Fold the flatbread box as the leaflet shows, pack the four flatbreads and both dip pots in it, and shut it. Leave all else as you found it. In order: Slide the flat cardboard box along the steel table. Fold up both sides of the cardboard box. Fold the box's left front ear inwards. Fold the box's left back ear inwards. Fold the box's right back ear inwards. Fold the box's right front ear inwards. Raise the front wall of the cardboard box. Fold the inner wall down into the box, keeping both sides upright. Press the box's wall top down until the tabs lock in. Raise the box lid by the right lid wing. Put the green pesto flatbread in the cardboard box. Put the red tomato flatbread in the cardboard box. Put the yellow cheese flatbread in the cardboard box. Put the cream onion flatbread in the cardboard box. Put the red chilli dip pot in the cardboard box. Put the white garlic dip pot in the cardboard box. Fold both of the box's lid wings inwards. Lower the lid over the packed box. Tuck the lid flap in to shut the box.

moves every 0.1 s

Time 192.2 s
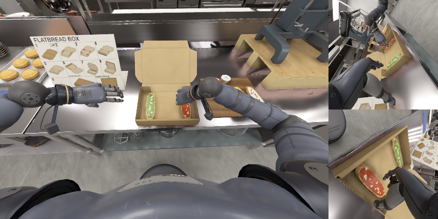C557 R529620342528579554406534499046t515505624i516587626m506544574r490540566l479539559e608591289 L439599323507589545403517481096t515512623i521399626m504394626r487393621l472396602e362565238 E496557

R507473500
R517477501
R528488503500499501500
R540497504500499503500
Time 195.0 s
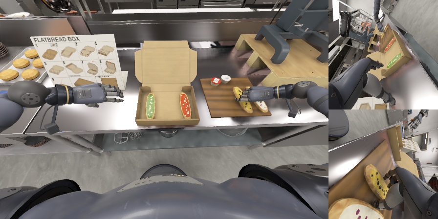C557 R615629351495583556400500492046t515505624i515588625m506544574r490540566l479539559e636562256 L439599323507589545403517481096t515512623i521399626m504394626r487393621l472396602e362565238 E496557

hold
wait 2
Rt501506500i501494500
hold
Ri500494500
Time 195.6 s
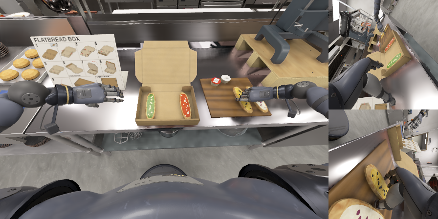C557 R615629351495583556400500492042t514508624i515586625m506544574r490540566l479539559e636563256 L439599323507589545403517481096t515512623i521399626m504394626r487393621l472396602e362565238 E496557

Rt501505500i500494500
Rt501505500i500494500
Rt501505500i501494500
Ri501495500
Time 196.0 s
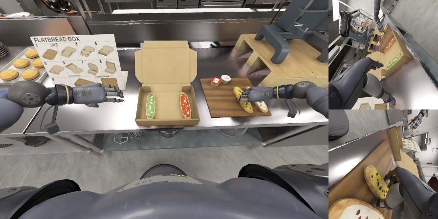C557 R615629351495583556400500492037t514511624i514581625m506544574r490540566l479539559e636563256 L439599323507589545403518481096t515512623i521399626m504394626r487393621l472396602e362565238 E496557

Rt502501500i501498500
Rt501505500i501494500m500499499r500500499l500500499
Rt501510500i501489500m500500497r500500497l501500497
hold
Rt502511499i502489499m500500497r500500497l501501497
R500502500499500500500t502511499i502488499m500500497r500500497l501501497
Rm500500497
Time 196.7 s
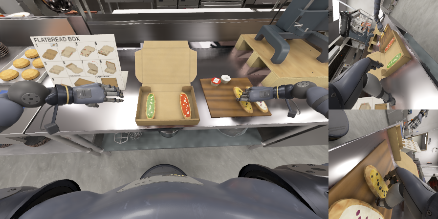C557 R615629351495583556400500492034t514512624i514580625m506544569r490540562l479540555e636563256 L439599323507589545403518481096t515512623i521399626m504394626r487393621l472396602e362565238 E496557

Rm500500497r500500497l500500498
R501500500
R501496500m500500497r500501497l500500498
R500490500
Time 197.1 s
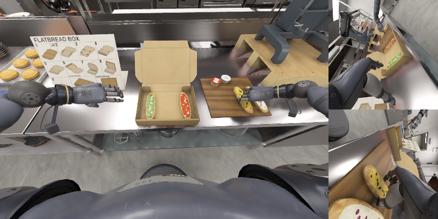C557 R615628351495583555400499492034t515512624i515580626m506544566r490541558l479540553e636563256 L439599323507589544403517481096t515512623i521399626m504394626r487393621l472396602e362565238 E496557

R500484500t500511499m500500497l500501498
R497481500m500501498r499501498
R492480499
R482482498
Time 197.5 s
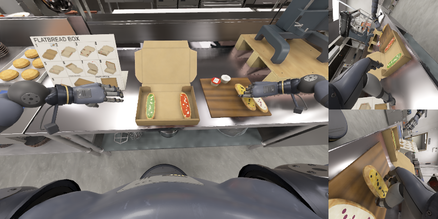C557 R613619351495583555400500492035t515512624i515579626m506545563r490542556l478541551e636558255 L439599323507589545403517481096t515512623i521399626m504394626r487393621l472396602e362565238 E496557

R468485497r500502499l500501500
R456488496
R447490496
R442493495500501501500
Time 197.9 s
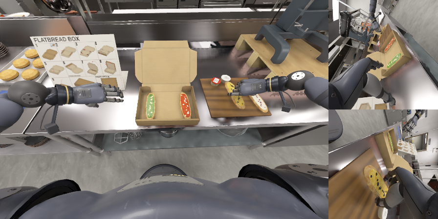C557 R592615349496583555400500492035t515512624i515580626m506545563r490543556l478542551e637555254 L439599323507589545403517481096t515512623i521399626m504394626r487393621l472396602e362565238 E496557

R441495495
R441496495500501500500e497514511
R441497495500501500500
R440498495500501501500
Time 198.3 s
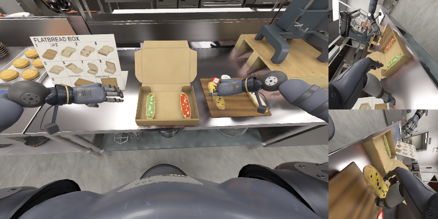C557 R569613347497583555400500494035t515512624i515580626m506545563r490543556l478542551e635562258 L439599323507589545403517481096t515512623i521399626m504394626r487393621l472396602e362565238 E496557

R440500494500502501500
R441500494
R442502495500502500500
R441504495
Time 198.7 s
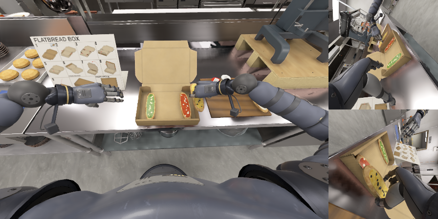C557 R539614345498583555400500496035t515512624i515580626m506545563r490543556l478542551e628576271 L439599323507589545403517481096t515512623i521399626m504394626r487393621l472396602e362565238 E496557

R441505495500501500500
R442507495500501500500
R442509494
R446512495
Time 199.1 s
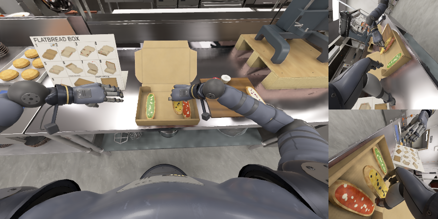C557 R514617342498583555400500497035t515512624i515580626m506545563r490543556l478542551e611592285 L439599323507589545403517481096t515512623i521399626m504394626r487393621l472396602e362565238 E496557

R453515496500501500500
R466517496
R480519497
R492519498
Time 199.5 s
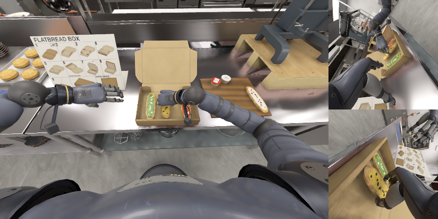C557 R501625341499583555400500498035t515512624i515580626m506545563r490543556l478542551e598601290 L439599323507589545403517481096t515512623i521399626m504394626r487393621l472396602e362565238 E496557

R498517499
R500514500
R501510500
R500506499
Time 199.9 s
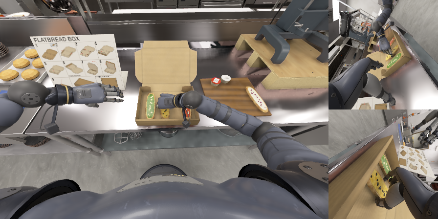C557 R500630341499583555400499498035t514512624i515579626m506545563r490543556l478542551e597603288 L439599323507589545403517481096t515512623i521399626m504394626r487393621l472396602e362565238 E496557

hold
R501502500500500500500
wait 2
R500500500500500500500
hold
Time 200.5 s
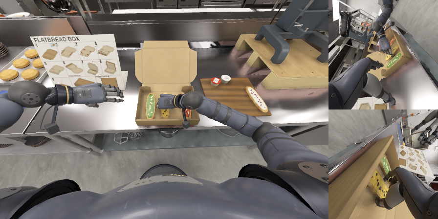C557 R500630341498583556400499498035t514512624i515579626m506545563r490543556l478542551e597604288 L439599323507589545403517481096t515512623i521399626m504394626r487393621l472396602e362565238 E496557

Rt502511500i501489499
hold
hold
R500500500
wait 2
Rt502508499i501493499
Rt500502500i500498500
Rt500499500i500501500
Rt500498500i500502500
Rt500497500i500503500
Rt500496500i500505500m500500501r500500501
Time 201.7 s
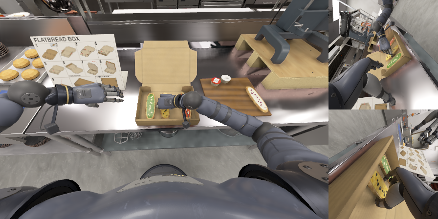C557 R500630341498583556400499498039t514510625i515582626m506545563r490543556l478542551e597604288 L439599323507589545403517481096t515512623i521399626m504394626r487393621l472396602e362565238 E496557

Rt501494500i500507500m500499505r500499502l500500503
Ri500505500m500500506r500498506l500499503
Rm500500506r500499503l501498506
Rm500500506r500498506l501499503
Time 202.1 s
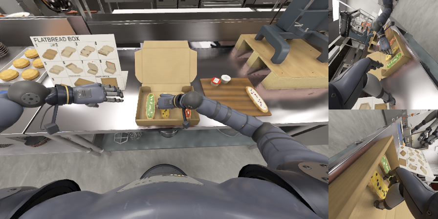C557 R500630341498583556400499498047t514504625i515588626m506545569r490542560l478540555e597604288 L439599323507589545403517481096t515512623i521399626m504394626r487393621l472396602e362565238 E496557

Rt501499500m500499505r500499505l500500503
R501501500500500502500l500500502
R501500500499500504500r500500502
R503498501498500510500r500500501
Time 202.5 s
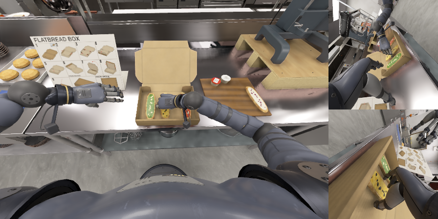C557 R500630341496583556400496498047t514504625i515588626m506544574r490540565l478540558e598604287 L439599323507589545403517481096t515512623i521399626m504394626r487393621l472396602e362565238 E496557

R504497501498500515500t502500500l500499501
R504498500499500514500
R501500501499500510500
R494501501t504501500l501500501
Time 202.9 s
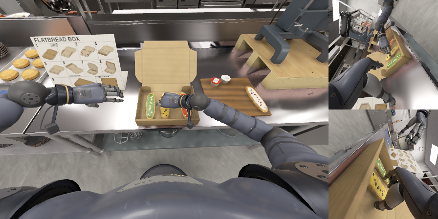C557 R500628341481582554402478499048t513503624i515588626m506544574r490540566l478539559e603603282 L439598323507589545403517481096t515512623i521399626m504394626r487393621l472396602e362565239 E496557

R486502501500500502500
R479503500
R476503499t505503500
R476503499t506505501
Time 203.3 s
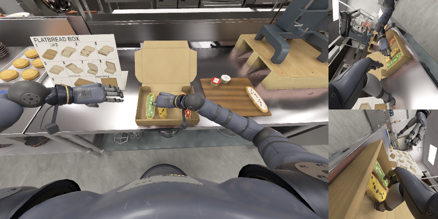C557 R493628341480582554403477499050t512501624i515588626m506544574r490540566l479539560e597607284 L439599323507589545403517481096t515512623i521399626m504394626r487393621l472396602e362565238 E496557

R478502499t507505501
R484502499t507506501
R491500500
R498494500t507506501
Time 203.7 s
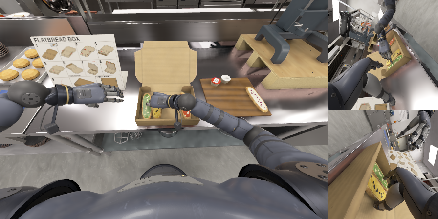C557 R487628341480582554403477499048t515503624i515588626m506544574r490540566l479539560e591609286 L439599323507589545403517481096t515512623i521399626m504394626r487393621l472396602e362565238 E496557

R501487500t506505500
R502480500t500501500
R502477500t496499500
R504474500t495498500
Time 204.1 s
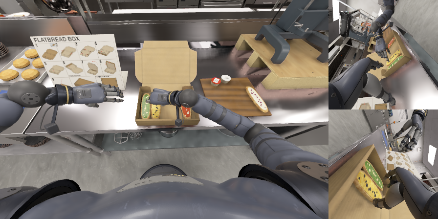C557 R487620341479582554403476499044t518507625i515588626m506544574r490540566l479539560e592607289 L439599323507589545403517481096t515512623i521399626m504394626r487393621l472396602e362565238 E496557

R509476501t497498500
R522486502
R536495503
R550498504500499499500
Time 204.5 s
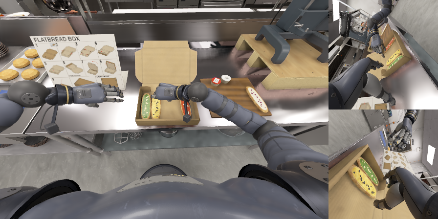C557 R497613342480582554403477499046t515505625i515588626m506544574r490540566l479539560e601601288 L439599323508589545403518481096t515512623i521399626m504394626r487393621l472396602e362565238 E496557

R560499504500499498500
R565499505500499498500
R566500505500499498500
R566500506500499497500
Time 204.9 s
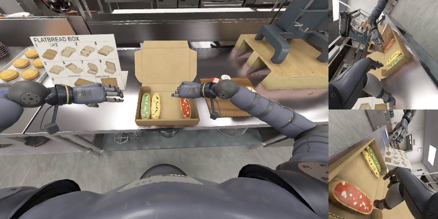C557 R524613344481582554402479497046t515505625i515588626m506544574r490540566l479539560e622585276 L439599323508589545403518481096t515512623i521399626m504394626r487393621l472396602e362565238 E496557

R567500506500498496500
R566500505500498496500
R566499505500498495500
R566500505501498495500
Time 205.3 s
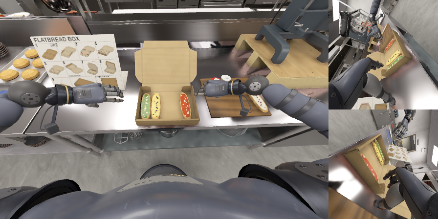C557 R554613346485583554401486494046t515505625i515588626m506544574r490540566l479539560e633568262 L439599323507589545403518481096t515512623i521399626m504394626r487393621l472396602e362565238 E496557

R566500505501497495500
R566501505500497495500
R566501505500498495500
R566501505501498496500
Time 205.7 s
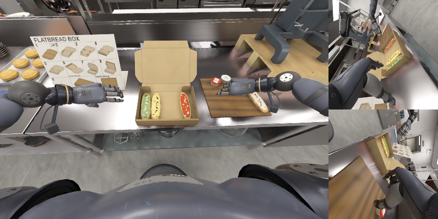C557 R584613349489583554401493491046t515505625i515588626m506544574r490540566l479539560e636557254 L439599323507589545403518481096t515512623i521399626m504394626r487393621l472396602e362565238 E496557

R566501505501498496500
R567502505
R566503505500499497500
R563504505
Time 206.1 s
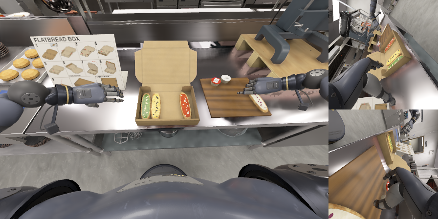C557 R614614351491583555401497488046t515505625i515588626m506544574r490540566l479539560e637557254 L439599323507589545403518481096t515512623i521399626m504394626r487393621l472396602e362565238 E496557

R557505505500500498500
R545505504500500498500
R533506503
R517504502
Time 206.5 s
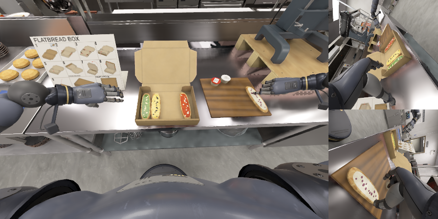C557 R633615352492583555401498488046t515505625i515588626m506544574r490540566l479539560e634565260 L439599323507589545403517481096t515512623i521399626m504394626r487393621l472396602e362565238 E496557

hold
hold
hold
R500508499
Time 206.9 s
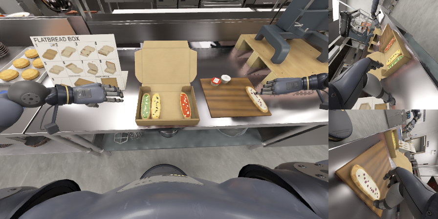C557 R636616353493583555401499488046t515505625i515588626m506544574r490540566l479539560e634566261 L439599323507589545403517481096t515512623i521399626m504394626r487393621l472396602e362565238 E496557

R500516499
R499520500
R499519500e498504501
R499517499
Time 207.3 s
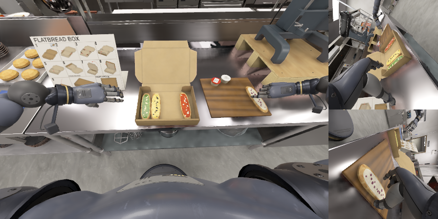C557 R636624352493583555401499488046t515505625i515588626m506544574r490540566l479539560e633569262 L439599323507589545403517481096t515512623i521399626m504394626r487393621l472396602e362565238 E496557

R500514499
R500511500
R501507500
R500504500
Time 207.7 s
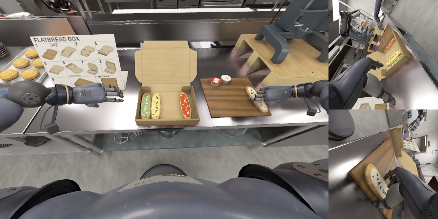C557 R636629352493583555401499488046t515505625i515589625m506544574r490540566l479539560e632571263 L439599323507589545403517481096t515512623i521399626m504394626r487393621l472396602e362565238 E496557

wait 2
Ri501500500
Rt500503500i501497500
Rt500504500i501496500
R500501500i501495500
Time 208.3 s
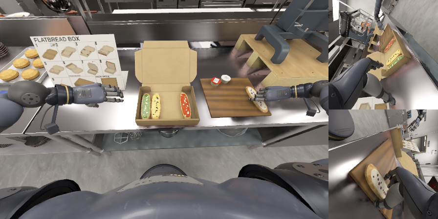C557 R636629352492583555401499488043t515507625i514588625m506544574r490540566l479539560e632571263 L439599323507589545403518481096t515512623i521399626m504394626r487393621l472396602e362565238 E496557

Rt500504500i501495500
Ri501494500
Rt500503500
Rt500503500i500494500
Rt500503500i500494500
Rt500499500
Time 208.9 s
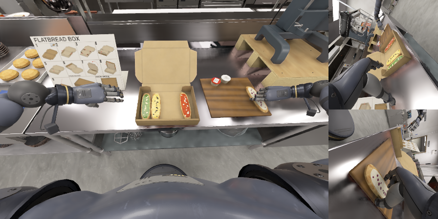C557 R636629352493583555401499488037t514510625i514582625m506544574r490540566l479539560e632571263 L439599323507589545403517481096t515512623i521399626m504394626r487393621l472396602e362565238 E496557

Ri501495500
Ri501495500
Ri501495500
Ri501495500
Rt500502500i501498500
Rt501507500i502494500m500500499r500500499l500500499
Rt501511499i502490499m500500497r500500497l500500497
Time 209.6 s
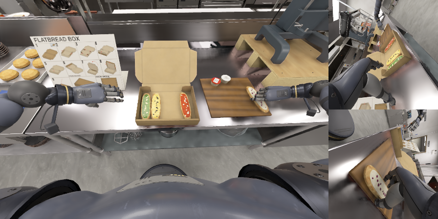C557 R636629352493583555401499488037t515510625i514580625m506544574r490540566l479539560e632571263 L439599323507589545403518481096t515512623i521399626m504394626r487393621l472396602e362565238 E496557

Ri502489499l501500497
Rt501510499i502488499m500500497r500500497
Rm500500497r500500497l501501497
Rm500500497
Ri501489499m500500497r500500497l500500498
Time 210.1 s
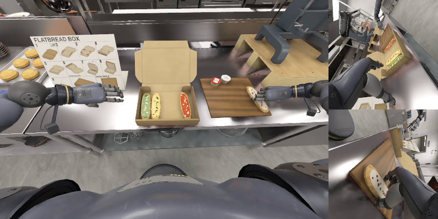C557 R636629352493583555401499488035t515510624i515578625m506544568r490540561l479540555e632571263 L439599323507589545403518481096t515512623i521399626m504394626r487393621l472396602e362565238 E496557

R500501500m500500497r500500497l500500498
R500497500
R500492500m500500497r500501498l500501498
R500485501
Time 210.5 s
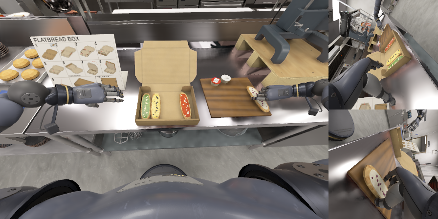C557 R636626352493583555401499488035t515510624i515578625m506544565r490541558l479540552e632570262 L439599323507589544403517481096t515512623i521399626m504394626r487393621l472396602e362565238 E496557

R498481500
R492479499t500511500m500501498r499501499l500501499
R483481498
R468484497500501500500
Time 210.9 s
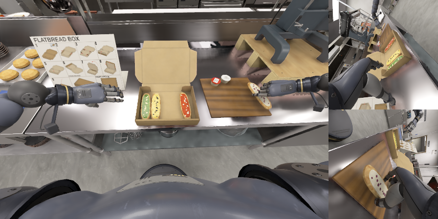C557 R630618352493583555401500489036t515510625i515578625m506545563r490542557l478542551e634565259 L439599323507589545403517481096t515512623i521399626m504394626r487393621l472396602e362565238 E496557

R454487497t500511499r500501499
R443490495
R438492494
R437494494500501500500
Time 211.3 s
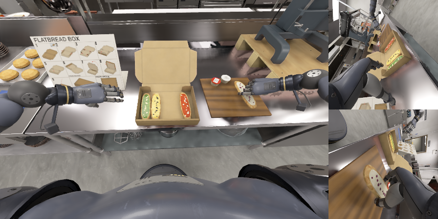C557 R609614350494583555401500489036t515511625i515578625m506545562r490542556l478542551e637555253 L439599323507589545403517481096t515512623i521399626m504394626r487393621l472396602e362565238 E496557

R437496495500502501500
R437497495500502501500
R437498495
R437498495501502500500
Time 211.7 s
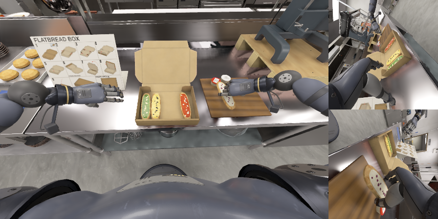C557 R577613347496583555400500492036t515511624i515578625m506545562r490542556l478542551e636558254 L439599323507589545403517481096t515512623i521399626m504394626r487393621l472396602e362565238 E496557

R437500495e494525516
R437501495500502501500
R437502495500502501500
R438504494500502500500
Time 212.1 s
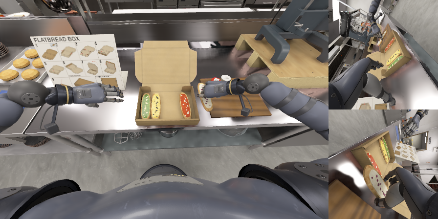C557 R549614345497583556400500495036t515511624i515578625m506545562r490542556l478542551e632572264 L439599323507589545403517481096t515512623i521399626m504394626r487393621l472396602e362565238 E496557

R438505494500502500500
R438508495
R439510495500502500500
R443512495
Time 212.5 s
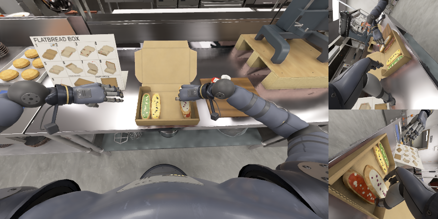C557 R522618342499583555400500498036t515511624i515578625m506545562r490542556l478542551e617590279 L439599323507589545403517481096t515512623i521399626m504394626r487393621l472396602e362565238 E496557

R449515495
R465518496
R481520498
R493520499
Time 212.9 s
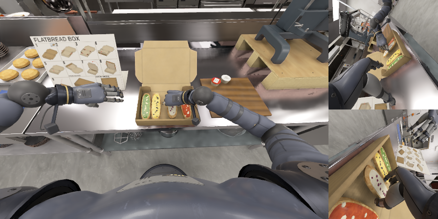C557 R509626341499583556400500498035t515511624i515578625m506545562r490542556l478542551e604600285 L439599323507589545403517481096t515512623i521399626m504394626r487393621l472396602e362565238 E496557

R498517499500500501500
R500512500
R501509500
hold
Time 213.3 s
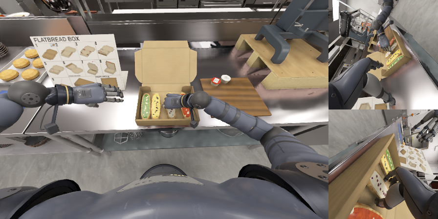C557 R508630341498583556400499498036t514511624i515578625m506545562r490542556l478542551e603603283 L439599323507589545403517481096t515512623i521399626m504394626r487393621l472396602e362565238 E496557

R501502500
hold
hold
R500500500
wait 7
Rt501507500i501493499
Rt500502500i500498500
Rt500499500i500501500
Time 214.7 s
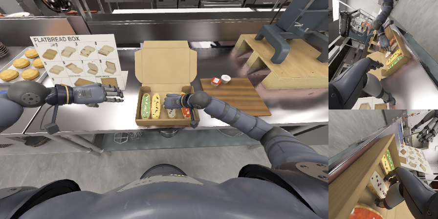C557 R508630341498583556400499498037t514510624i515579625m506545562r490542556l478542551e603603283 L439599323507589545403517481096t515512623i521399626m504394626r487393621l472396602e362565238 E496557

Rt500498500i500502500
Rt500497500i500503500
Rt500496500i500505500m500500501r500500501
Rt501493500i500510500m500499505r500498503l500498504
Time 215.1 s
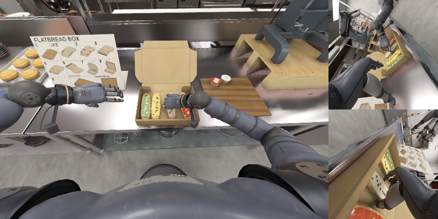C557 R508631341498583556400499498041t514507624i514582625m506545563r490542556l478542551e603603283 L439599323507589545403517481096t515512623i521399626m504394626r487393621l472396602e362565238 E496557

Rt501495500i500507500m500498507r500498506l500499503
Rt501498500m500498507r500499504l500498506
Rm500500506l501499504
Rm500501504r500500502l501499504
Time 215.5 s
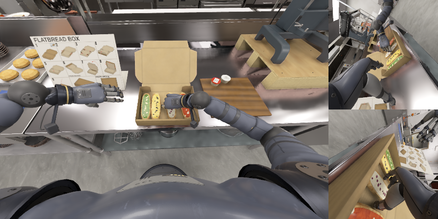C557 R508631341498583556400499498048t514503624i514589625m506543572r490541562l478539557e603603283 L439599323507589545403517481096t515512623i521399626m504394626r487393621l472396602e362565238 E496557

R500500500500500498500t501501500m500501503
R499499500500500493500r500500502
R497497500499500484500i501500500r500500503l500500501
R495495500499500477500t500505500i501495500r500500502
